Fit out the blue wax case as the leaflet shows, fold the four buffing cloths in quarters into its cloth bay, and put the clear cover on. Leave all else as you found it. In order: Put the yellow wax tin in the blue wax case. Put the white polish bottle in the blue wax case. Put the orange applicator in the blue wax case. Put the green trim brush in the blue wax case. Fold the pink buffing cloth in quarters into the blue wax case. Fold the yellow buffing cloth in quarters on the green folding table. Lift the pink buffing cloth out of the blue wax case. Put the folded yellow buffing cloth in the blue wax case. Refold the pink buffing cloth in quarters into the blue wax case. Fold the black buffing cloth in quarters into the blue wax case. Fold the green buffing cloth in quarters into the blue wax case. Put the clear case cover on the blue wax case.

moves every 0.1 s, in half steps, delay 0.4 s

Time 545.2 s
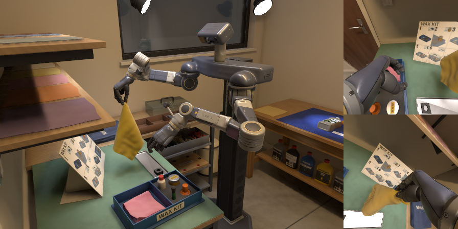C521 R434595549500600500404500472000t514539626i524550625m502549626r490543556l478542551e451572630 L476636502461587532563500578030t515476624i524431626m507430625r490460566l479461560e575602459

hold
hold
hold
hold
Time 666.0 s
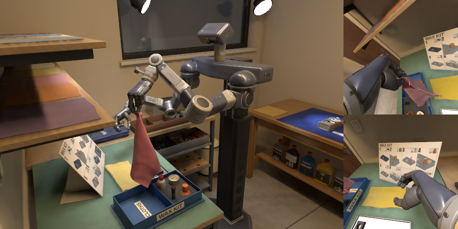C521 R426641569526571434407500463036t515521624i524573626m506572626r490540566l478539559e492642657 L457590505493599490557512581000t511462623i525452625m506443624r490457556l478458551e525576484

L495498526502486500500e489472535
L500498510e495486517
L504498503500498500500
L504498499
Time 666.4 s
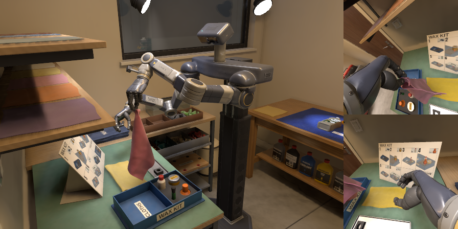C521 R426641569526571434407500463036t515521624i524573626m506572626r490540566l478539559e492642657 L453590517496599490538510592000t511462623i524453625m506443624r490457556l478458551e521562495

hold
hold
hold
hold
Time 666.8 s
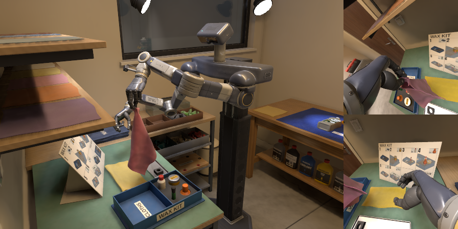C521 R426641569526571434407500463036t515521624i524573626m506572626r490540566l478539559e492641657 L453590518497600491535510593000t511462623i524453625m506443624r490457556l478458551e520560497

L504500499
hold
hold
hold
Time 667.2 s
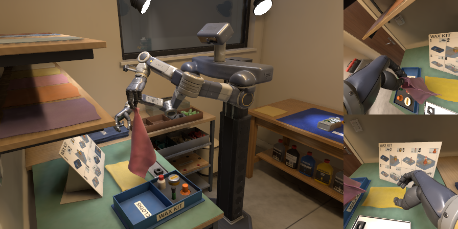C521 R426641569526571434407500463036t515521624i524573626m506572626r490540566l478539559e492641657 L453590518497600491535510593000t511462623i524453625m506443624r490457556l478458551e520560497

hold
hold
hold
hold
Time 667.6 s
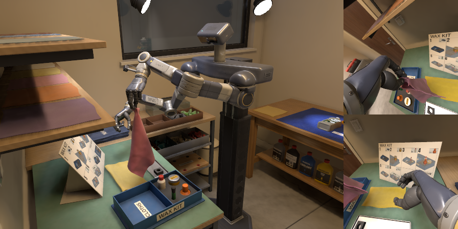C521 R426641569526571434407500463036t515521624i524573626m506572626r490540566l478539559e492641657 L453590518497600491535510593000t511462623i524453625m506443624r490457556l478458551e520560497

hold
hold
hold
hold
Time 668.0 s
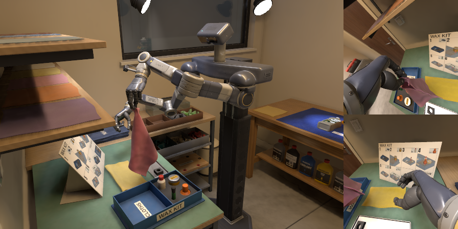C521 R426641569526571434407500463036t515521624i524573626m506572626r490540566l478539559e492641657 L453590518497600491535510593000t511462623i524453625m506443624r490457556l478458551e520560497

hold
hold
hold
hold
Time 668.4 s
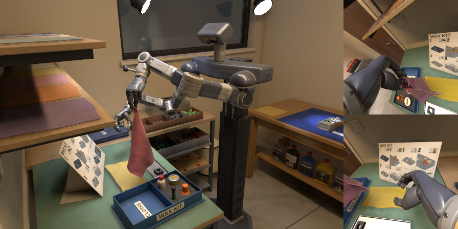C521 R426641569526571434407500463036t515521624i524573626m506572626r490540566l478539559e492641657 L453590518497600491535510593000t511462623i524453625m506443624r490457556l478458551e520560497

hold
hold
hold
hold
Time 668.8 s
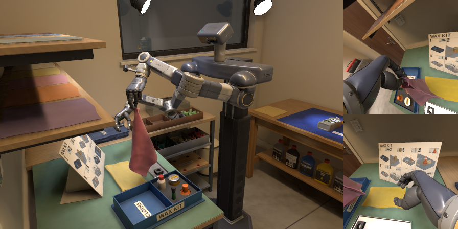C521 R426641569526571434407500463036t515521624i524573626m506572626r490540566l478539559e492641657 L453590518497600491535510593000t511462623i524453625m506443624r490457556l478458551e520560497

hold
hold
hold
hold
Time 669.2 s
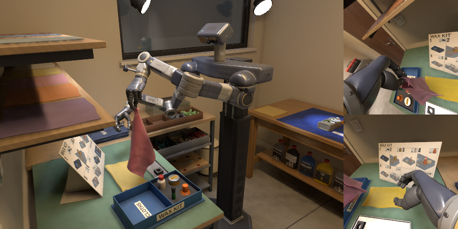C521 R426641569526571434407500463036t515521624i524573626m506572626r490540566l478539559e492641657 L453590518497600491535510593000t511462623i524453625m506443624r490457556l478458551e520560497

hold
hold
hold
hold
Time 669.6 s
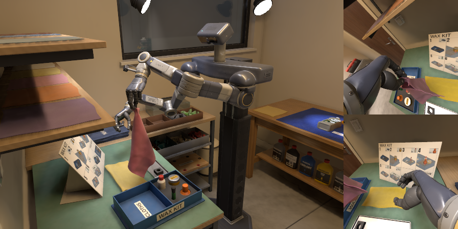C521 R426641569526571434407500463036t515521624i524573626m506572626r490540566l478539559e492641657 L453590518497600491535510593000t511462623i524453625m506443624r490457556l478458551e520560497

hold
hold
hold
hold
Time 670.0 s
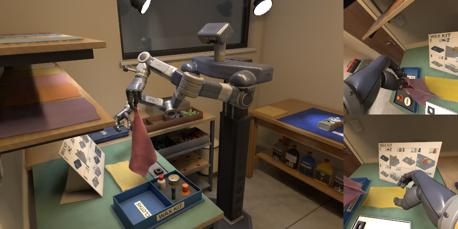C521 R426641569526571434407500463036t515521624i524573626m506572626r490540566l478539559e492641657 L453590518497600491535510593000t511462623i524453625m506443624r490457556l478458551e520560497

hold
hold
hold
hold
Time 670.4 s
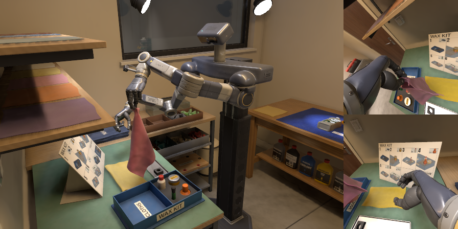C521 R426641569526571434407500463036t515521624i524573626m506572626r490540566l478539559e492641657 L453590518497600491535510593000t511462623i524453625m506443624r490457556l478458551e520560497

hold
hold
hold
hold
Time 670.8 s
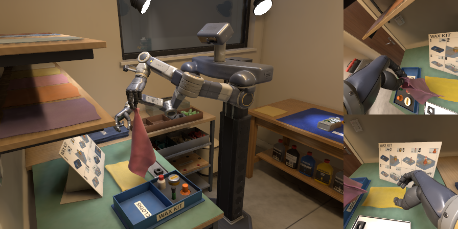C521 R426641569526571434407500463036t515521624i524573626m506572626r490540566l478539559e492641657 L453590518497600491535510593000t511462623i524453625m506443624r490457556l478458551e520560497

hold
hold
hold
hold
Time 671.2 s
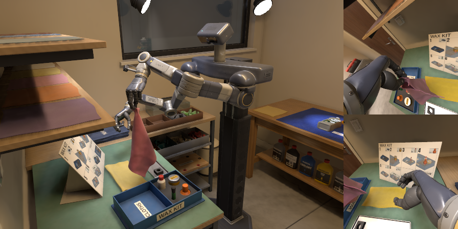C521 R426641569526571434407500463036t515521624i524573626m506572626r490540566l478539559e492641657 L453590518497600491535510593000t511462623i524453625m506443624r490457556l478458551e520560497

hold
hold
hold
hold
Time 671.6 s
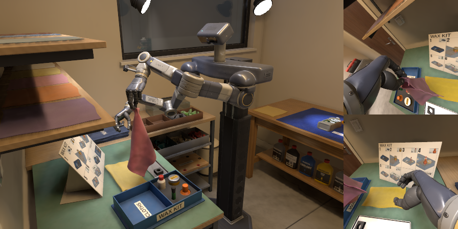C521 R426641569526571434407500463036t515521624i524573626m506572626r490540566l478539559e492641657 L453590518497600491535510593000t511462623i524453625m506443624r490457556l478458551e520560497

hold
hold
hold
hold
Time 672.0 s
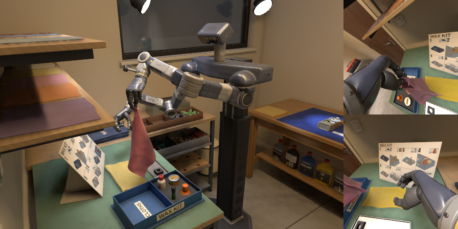C521 R426641569526571434407500463036t515521624i524573626m506572626r490540566l478539559e492641657 L453590518497600491535510593000t511462623i524453625m506443624r490457556l478458551e520560497

hold
hold
hold
hold
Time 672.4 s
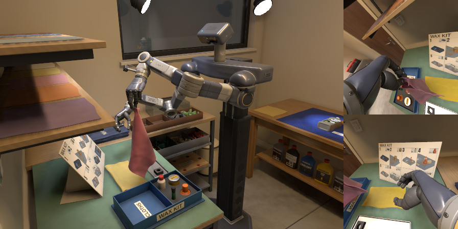C521 R426641569526571434407500463036t515521624i524573626m506572626r490540566l478539559e492641657 L453590518497600491535510593000t511462623i524453625m506443624r490457556l478458551e520560497

hold
hold
hold
hold
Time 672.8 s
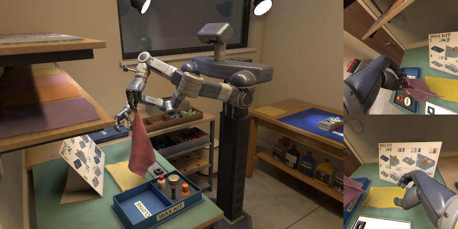C521 R426641569526571434407500463036t515521624i524573626m506572626r490540566l478539559e492641657 L453590518497600491535510593000t511462623i524453625m506443624r490457556l478458551e520560497

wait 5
R508498489496496497500t500502500i499498500m500499500
R514498478493492495500t500507499i499496499m500496499r500500499
R519498467489488494500t500502500i500498500m500499500r500500501
R522496460485486493500t500506499i500496499m500496499r500500499l501500499
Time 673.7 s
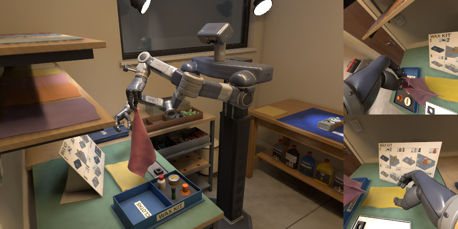C521 R426641569526571434407500463036t515521624i524573626m506572626r490540566l478539559e492641657 L453590518497600491535510593000t511462623i524453625m506443624r490457556l478458551e520560497

R525496456484486491500t500500501i500499500m500499500r500500501l501500500
R525496456484484491500t500505499i500497499m500497499r500500499l500500499
R523498456484484491500t500497501i500501501m500501501r500500501l500500501e489502482
R523496456483484493500e489502482
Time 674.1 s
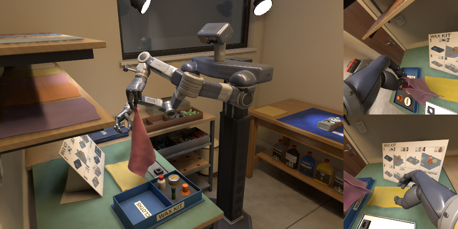C521 R429641564533565432410501457030t515525624i524570625m506570625r490540566l478539559e491643654 L453590518497600491535510593000t511462623i524453625m506443624r490457556l478458551e520560497

R525496454483484493500e490506478
R525498456484484491500e489506475
R521498465487488491500
R515498476491492496500
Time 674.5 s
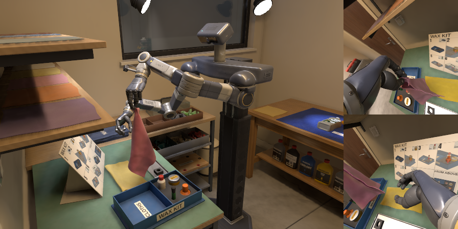C521 R435640553547552429417501445028t515526624i524569626m506569625r490540566l479539559e489644649 L453590518497600491535510593000t511462623i524453625m506443624r490457556l478458551e520560497

R509498487
R505498497498500500500
hold
hold
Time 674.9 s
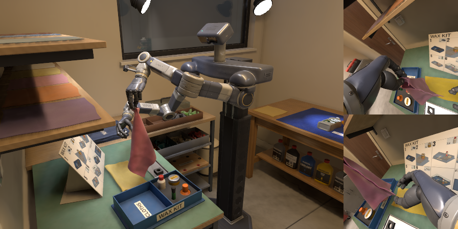C521 R439639545556543430422500438030t515524625i524569626m506569626r490540566l479539560e487645645 L453590518497600491535510593000t511462623i524453625m506443624r490457556l478458551e520560497

hold
hold
hold
R505498497
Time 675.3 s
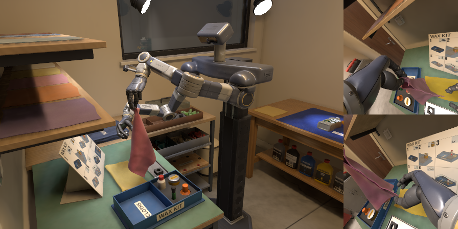C521 R439639545557542429422499437030t515524625i524569626m506569626r490540566l479539560e488645645 L453590518497600491535510593000t511462623i524453625m506443624r490457556l478458551e520560497

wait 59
R507502495t500502500i500498500m500499500
R511506488t500506499i500496499m500497499r500500499
R514510482t500504500m500496500r500501500
R516512481t500505499i500497499m500497499r500500499
R518514479t499500500i500499500m500498500r500500501
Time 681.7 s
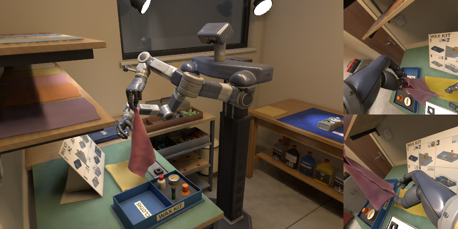C521 R440639544557542429422499437030t515524625i524569626m506569626r490540566l479539560e488645644 L453590518497600491535510593000t511462623i524453625m506443624r490457556l478458551e520560497

R519514477t500499500
R514510480
R511506488
R507502495
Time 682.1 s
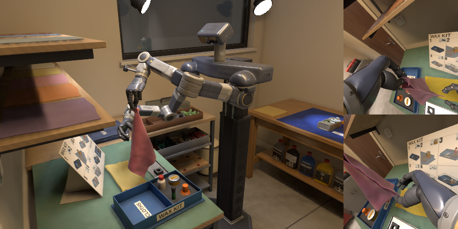C521 R443642540557542429422499437020t515530624i524565625m506565625r490540566l479539560e489647643 L453590518497600491535510593000t511462623i524453625m506443624r490457556l478458551e520560497

hold
Rr500500499
hold
Rt500504500i500497500m500496500
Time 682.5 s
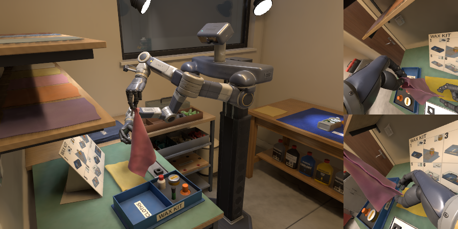C521 R444644537557542429422499437022t515528624i524565625m506565625r490540567l479539560e490648641 L453590518497600491535510593000t511462623i524453625m506443624r490457556l478458551e520560497

Rt500505500i500496500m500495500
Rm500495500
Rt500504500i500496500m500495500
Rt500504500i500496500m500495500
Rt500504500i500496500m500495500
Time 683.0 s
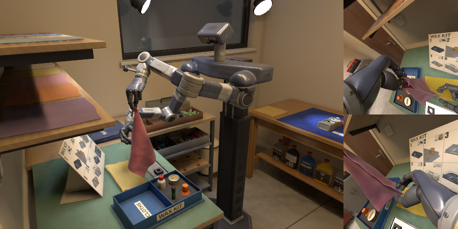C521 R444644537557542429422499437015t515532624i524562625m506561625r490540566l479539560e490648641 L453590518497600491535510593000t511462623i524453625m506443624r490457556l478458551e520560497

Rt500504500i500496500m500495500
Rt500504500i500496500m500495500
Rt500504500i500496500m500495500
Rt500505500i500495500m500495500
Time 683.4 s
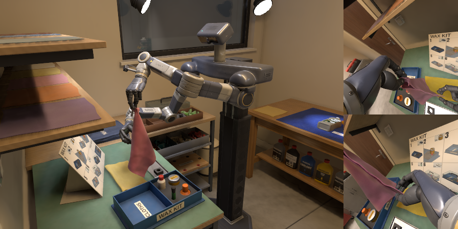C521 R444644537557542429422499437006t515536624i524558625m506556625r490540566l479539560e490648641 L453590518497600491535510593000t511462623i524453625m506443624r490457556l478458551e520560497

Rt500505500i500495500m500495500
Rt500507499i500495499
Rt500505499i500494498
Rt500509497i499496499m500495497
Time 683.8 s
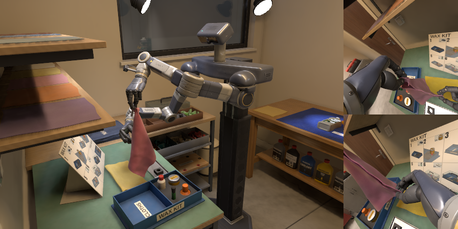C521 R444644537557542429422499437000t515539625i524554626m506551626r490540566l479539560e490648641 L453590518497600491535510593000t511462623i524453625m506443624r490457556l478458551e520560497

Rt501515495i497494498m499492495r500500497l500500498
Rt501519493i497492497m499490494l501500497
Rr500500497
Ri498493497r500500497l501501497
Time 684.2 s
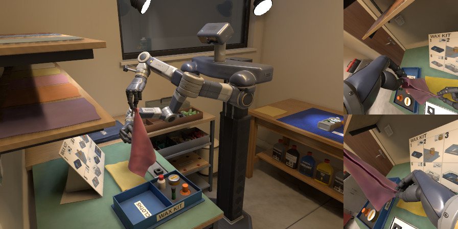C521 R444644537557542429422499437000t515538626i525551626m506550627r490540566l479539560e490648641 L453590518497600491535510593000t511462623i524453625m506443624r490457556l478458551e520560497

Rr500500497
Rr500500497l500500498
Rr500500497l500500498
Rl500500498
Rr500501498l500501498
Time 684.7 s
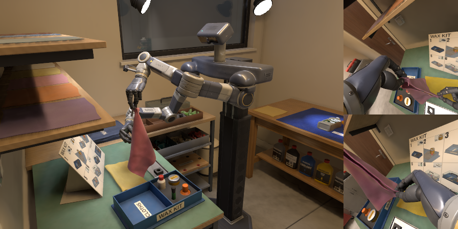C521 R444644537557542429422499437000t515540625i524550625m507550626r490540562l479539556e490648641 L453590518497600491535510593000t511462623i524453625m506443624r490457556l478458551e520560497

Rr500501498l500501498
R499494506504498503500 L504498501500504500500
R496490511505498505500r499501499l500501499 L504500501500506500500
R493488515507500505500 L504500501500508502500
R495488517507500505500r499501499l500501499e483484515 L504500499500508502500
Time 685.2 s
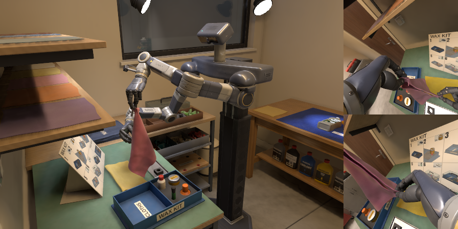C521 R444644537557542429422499437000t515540625i524550625m507550626r490541558l479540552e490648641 L453590518497600491535510593000t511462623i524453625m506443624r490457556l478458551e520560497

R495486517509500506500r500502499 L504500499500508500500
R495486517509500506500 L504502501500508500500
R493486517507500505500 L504502503500508500500
R492484519507500507500 L505502503500508500500
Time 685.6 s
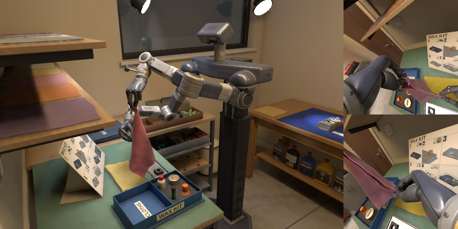C521 R442642541555548432423500437000t515540625i524550625m507550626r490542556l478542551e487645644 L453591519496599490540510591000t511462623i524453625m506443624r490457556l478458551e521561495

R492484519509500508500 L505502503498510500500
R492484519509500506500 L504502501498510500500
R492482519509500506500 L504502503500510500500
R492482519509500508500 L504504503500510500500
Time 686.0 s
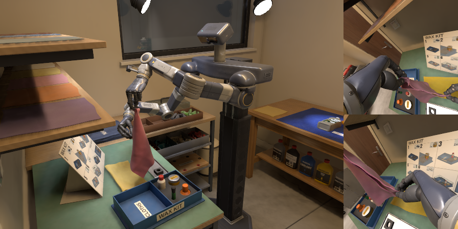C521 R440639544553554434423500437000t515540625i524551625m507549626r490543556l478542551e485642647 L453591519496599491545510589000t511462623i524453625m506443624r490457556l478458551e522561494

R492482519511500508500 L505504503500510500500
R492482521511500508500 L505504503500510500500
R492482521511498508500 L503504505500510500500
R492480521511498508500 L503506505500512500500
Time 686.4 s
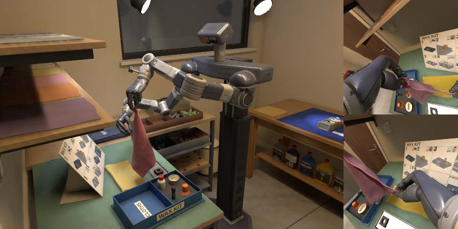C521 R438636549550561438422500437000t515540625i524551626m507549626r490543556l478542551e482639649 L453592520495599490552511585000t511462623i524453625m506443624r490457556l478458551e523562492

R492478521511498508500 L504506503500512500500
R492478521510498510500 L505506503500512500500
R494478521510496510500e481468515 L505506505502512500500e508500489
R494478521512496511500 L503506505502512500500
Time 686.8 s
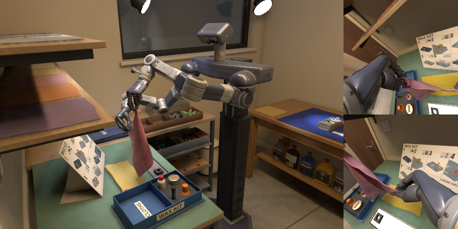C521 R435633554547568444423501436000t515540625i524551626m507549626r490543556l478542551e478634652 L453593521495599490559511580000t511462623i524453625m506443624r490457556l478458551e523563490

R491478523512496511500 L503506505504512501500
R491476523512494511500 L503506507504512501500
R491474523512494513500 L505508507504514501500
R492474521514492513500 L503510507505514503500
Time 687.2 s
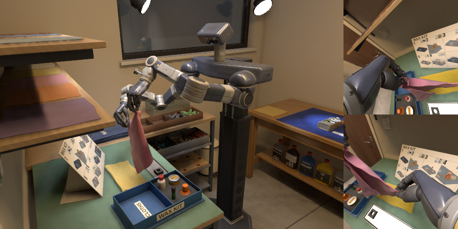C521 R433629559543576451424500435000t515540625i524551626m507549626r490543556l478542551e474628655 L453595522494599492566510574000t511462624i524453625m506443624r490457556l478458551e525563488

R491472523514492513500 L502512509506514501500
R491470523514490513500 L500512510506514501500
R489470524513488515500 L500512510508514502500
R491470525513488515500 L500512512510514502500
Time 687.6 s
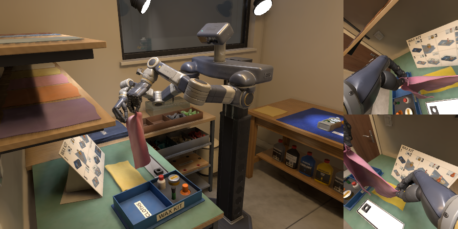C521 R430623565537585462428500431000t515540625i524551626m507549626r490543556l478542551e470621657 L453598524492600496574508567000t511462624i524453625m506443624r490457556l478458551e526566485

R491470525513488515500 L499514514510514502500
R491468523513486515500 L499516514508514502500
R491468523513486517500e487458506 L499516516510514502500
R493470523513486517500 L497516516510512502500
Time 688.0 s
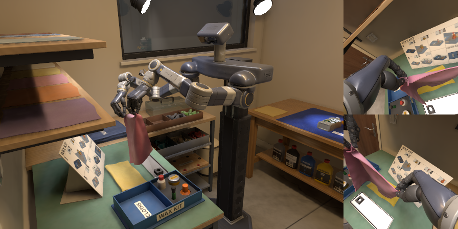C521 R427618570531591472433500426000t515541625i524551626m507549626r490543556l478542551e467613658 L452600527491600502580506560000t511462624i524453625m506443624r490457556l478458551e528570483

R493470523511486516500 L497516516509512504500
R494470519511484516500 L497518516509512504500e506516491
R494472519511484516500 L497518516512512502500e503516495
R497476518511482516500 L497516518512510502500e501524496
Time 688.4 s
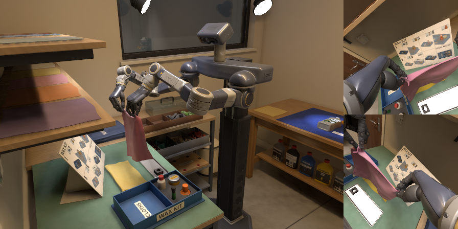C521 R424611577521597485442500418000t515541625i524551626m507549626r490543556l478542551e464605660 L451604531491599511586503551000t511462624i524453625m506443624r490457556l478458551e528574481

R499476516509482516500 L497516518509510504500
R499478514507482516500 L497518518509510504500
R500480512507482516500 L495518515510508502500
R502482511505482515500 L495516515510506502500
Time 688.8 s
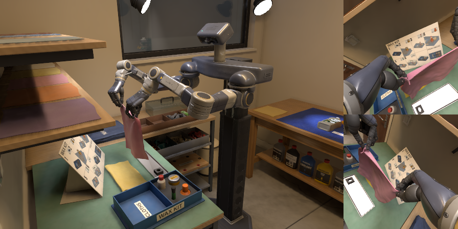C521 R422606581511599494452500412000t515541625i524551626m507549626r490543556l478542551e463599660 L450608535490598519590501545000t511462624i524453625m506443624r490457556l478458551e529579479

R502482509505482515500 L495516517509506504500
R502482511503482515500 L495518517509506504500
R502482511503482515500 L494518519509506504500
R502484511502482513500 L494518519509504504500
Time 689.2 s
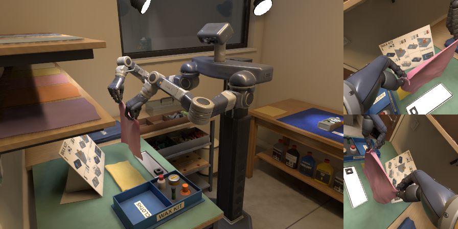C521 R421602584500600500464500407000t515541625i524551626m507549626r490543556l478542551e463596661 L448612539490596526592499539000t511462624i524453625m506443624r490457556l478458551e529584479

R502484511502482513500 L494518519507504504500
R500484510501482515500e503496505 L494518519507504504500
R502484509499482514500e503496505 L494518519508502502500
R502486509500482512500e503500505 L492516519508502502500
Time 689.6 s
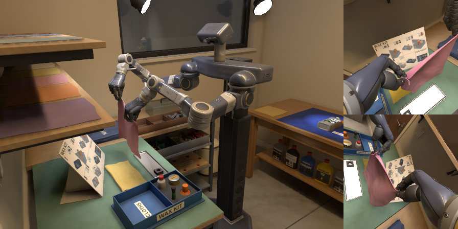C521 R420599586489599501477499403000t515541625i524551626m507549626r490543556l478542551e463595661 L446616543489594533594499535000t511462624i525453625m506443624r490457556l478458551e529589479

R502488509500484512500e502502502 L492516519507502504500
R503488507500484512500e502500502 L493518517507502504500
R503488507500482512500 L492518519507502504500
R503488507500482512500 L492516519507502504500
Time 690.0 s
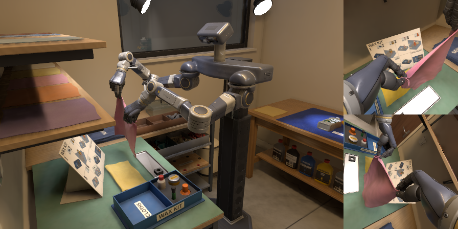C521 R419596588479598499491497400000t515541625i524551626m507549626r490543556l478542551e464595663 L444620548488592539595499533000t511462624i525453625m506443624r490457556l478458551e528593481

R503488507500484510500 L492516519505500503500
R503490507500484510500 L492516519505500503500e494510509
R503490505498484510500 L494516519505500503500
R503490505498484510500 L492516519505502503500
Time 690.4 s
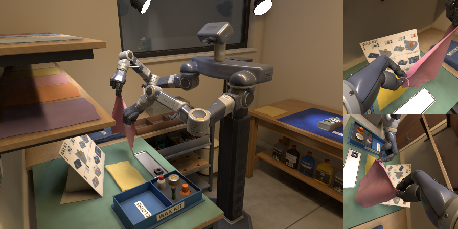C521 R419594590470595495504497400000t515541625i524551626m507549626r490543556l478542551e465595663 L441624552487589544595499531000t511462624i525453625m506443624r490457556l478458551e527598483

R503490505500486510500 L492516519507502504500
R504492503500486510500 L493516517
R505492503500486510500 L493514517506500501500
R505494503500486510500 L493516517506502501500
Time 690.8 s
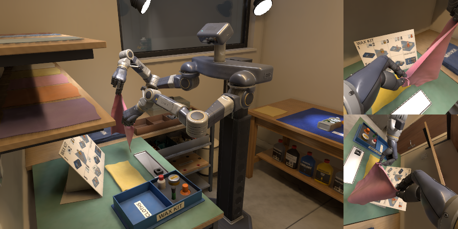C521 R418592591464593491517496401000t515541625i524551626m507549626r490543556l478542551e465596663 L439628557485587547595500530000t511462624i525452625m506443624r490457556l478458551e526600485

R504494503500486510500 L493514515505502503500
R504494501498488508500 L493514515505500503500
R504494501498488508500 L495514515505500503500
R506494501500488508500 L495512515504502503500
